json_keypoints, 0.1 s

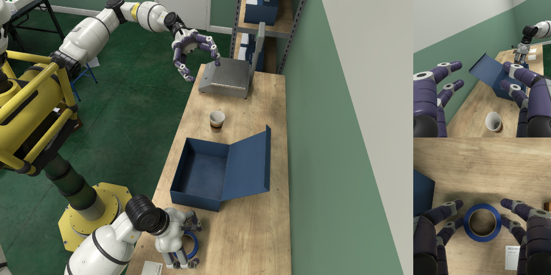R 833 -254 39, 43 5 -90, 13 -99 0, 100, tips 29 -63 234, 29 63 235, -29 66 235, -29 -65 235. L 727 392 438, 61 -78 -14, -74 -51 -44, 109, tips 29 68 235, 29 -67 235, -29 -67 235, -29 67 235. Camera 916 -504 1061, -10 62 -78, 98 21 4
{"right": {"points": [781.1, -259.9, 146.7, 824.9, -194.1, 38.3, 840.2, -312.9, 38.7], "thumb": [29.5, -62.7, 234.1], "index": [29.5, 62.8, 234.7], "middle": [-29.5, 65.7, 234.9], "ring": [-29.5, -65.1, 235.0]}, "left": {"points": [652.9, 485.4, 454.4, 678.7, 359.3, 409.7, 774.6, 425.1, 466.0], "thumb": [29.5, 67.8, 234.8], "index": [29.5, -67.0, 234.8], "middle": [-29.5, -67.0, 234.8], "ring": [-29.5, 67.1, 234.8]}}

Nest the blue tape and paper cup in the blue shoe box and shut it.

{"right": {"points": [781.0, -259.9, 149.7, 824.8, -193.7, 41.4, 840.4, -313.0, 41.6], "thumb": [29.4, -62.9, 234.1], "index": [29.5, 63.3, 234.8], "middle": [-29.5, 55.7, 233.9], "ring": [-29.5, -56.1, 234.0]}, "left": {"points": [665.0, 486.5, 450.0, 691.2, 360.2, 405.8, 787.0, 426.7, 462.1], "thumb": [29.5, 67.4, 235.0], "index": [29.5, -66.9, 234.8], "middle": [-29.5, -66.9, 234.8], "ring": [-29.5, 66.8, 234.8]}}
